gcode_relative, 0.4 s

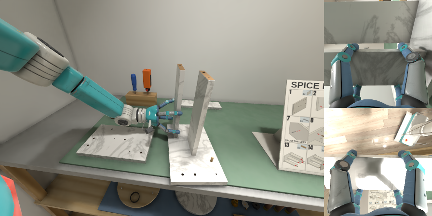R 363 -524 360, 1 0 -100, 43 90 1, 116, tips 0 -66 124, 64 0 124, 0 64 124, -63 0 124. L 519 252 116, 59 -81 -2, -56 -39 -73, 117, tips 0 63 124, 61 0 124, 0 -67 124, -65 0 124. Base. Head 37 30. Camera 150 54 398, 69 51 -51, 59 -80 0

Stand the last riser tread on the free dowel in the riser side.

T1 G91 G1 X0.0 Y0.0 Z0.0 A0.0 B0.0 C0.0 S101.0
T2 G91 G1 X-2.7 Y-4.1 Z-11.4 A0.1 B0.4 C-2.1 S102.2
T2 M100 (index) 0.1 1.0 0.0
